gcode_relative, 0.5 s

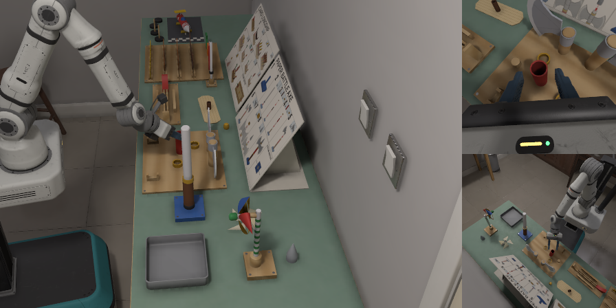R 543 -33 91, 63 37 -68, 51 -86 0, 52. Base. Camera 309 -1521 1167, 22 76 -61, 96 -27 1

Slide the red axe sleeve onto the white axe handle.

G91 G1 X18.4 Y9.5 Z-30.6 A-0.1 B-0.3 C0.0 S28.8
